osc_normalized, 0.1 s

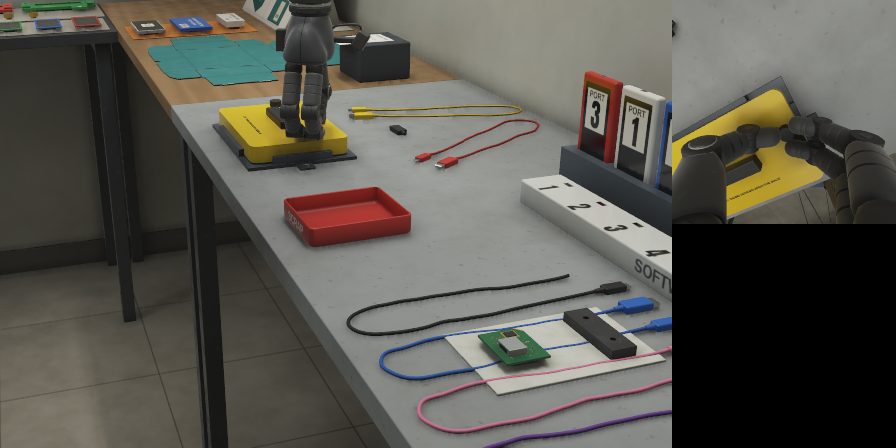R 534 -581 889, -1 1 -100, -97 -23 1, 6, tips 0 -15 158, 15 14 161, -15 12 161. Base. Camera -636 -1196 1278, 83 41 -37, 44 -90 -1

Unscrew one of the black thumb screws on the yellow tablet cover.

[-0.002, 0.003, 0.001, 0.008, -0.003, 0.298, 1.00, 0.000, 0.000, 0.000, 0.000, 0.000, 0.000, 0.000, 0.000, 0.000, 0.000, 0.000, 0.000]
